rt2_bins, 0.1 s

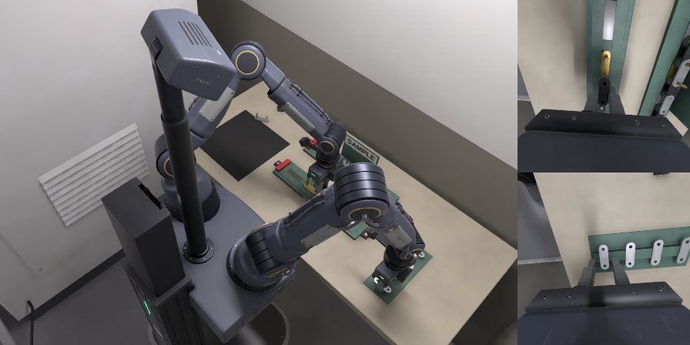R 301 -414 45, 1 0 -100, 100 1 1, 30. L 400 -81 65, 0 0 -100, 100 1 0, 17. Base. Camera -344 -578 1225, 43 45 -78, 74 -67 1

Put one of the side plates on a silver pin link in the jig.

0 128 128 128 128 128 128 185 128 128 125 128 128 128 254 128 128 128
